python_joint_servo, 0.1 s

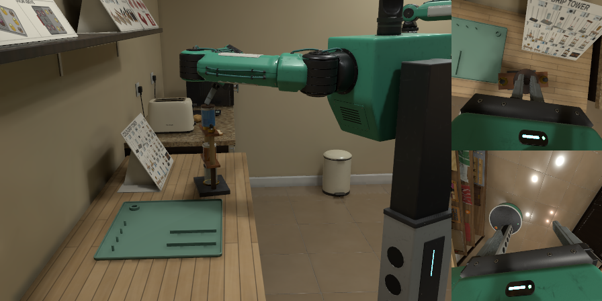R joints 17 116 -4 125 118 -88 29, 374 -446 1349, 0 0 -100, 0 -100 0, 110. L joints 94 44 -93 93 65 -101 110, 679 339 1233, 23 45 -86, 89 -45 0, 14. Torso joints 833. Camera -974 1066 1555, 86 -42 -29, -44 -90 -3
right.servo_j([0.296, 2.017, -0.062, 2.175, 2.066, -1.530, 0.514])
right.gripper.move(0.110)
left.servo_j([1.643, 0.767, -1.619, 1.626, 1.127, -1.760, 1.920])
left.gripper.move(0.014)
torso.move(0.833)

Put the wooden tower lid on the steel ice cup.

right.servo_j([0.293, 2.018, -0.060, 2.174, 2.066, -1.530, 0.514])
left.servo_j([1.641, 0.768, -1.620, 1.626, 1.126, -1.758, 1.920])
left.gripper.move(0.027)
